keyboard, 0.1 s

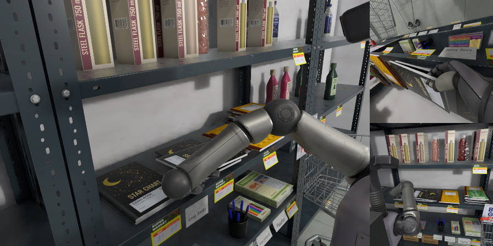R 31 396 703, 29 -16 94, 5 99 15, 4, tips 14 41 102, 18 57 105, 4 57 105, -10 56 101. Base. Camera 459, -2 32 95, 100 5 0

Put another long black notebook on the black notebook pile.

> r12 i1 l1 x3
